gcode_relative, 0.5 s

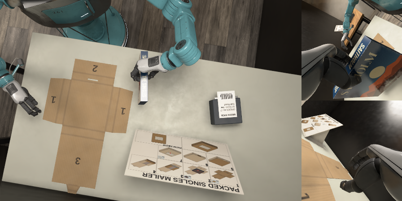R 535 -234 109, 59 21 -78, 73 27 63, 45, tips 15 17 124, 21 77 125, 4 77 125. L 560 230 218, 28 -28 -92, 30 93 -19, 22, tips 16 -28 124, 22 -65 126, 4 -65 125. Base. Camera 723 209 1160, -7 2 -100, 29 96 0

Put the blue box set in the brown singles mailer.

T1 G91 G1 X0.4 Y-0.6 Z-4.7 A0.0 B0.0 C0.0 S45.5
T2 G91 G1 X-16.9 Y-47.9 Z-1.0 A1.8 B0.5 C16.8 S7.4
